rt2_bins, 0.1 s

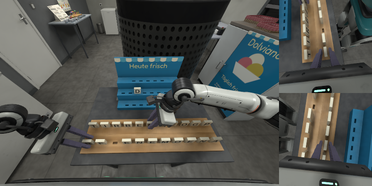R 352 -56 897, 0 31 -95, 100 2 0, 28. L 267 230 897, 1 -45 -89, -100 -2 0, 28. Base. Head 0 48. Camera 149 0 1355, 67 0 -74, 0 -100 0

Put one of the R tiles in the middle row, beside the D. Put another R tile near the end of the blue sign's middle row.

0 128 128 128 128 128 128 255 128 128 128 128 128 128 255 128 128 128 128 128
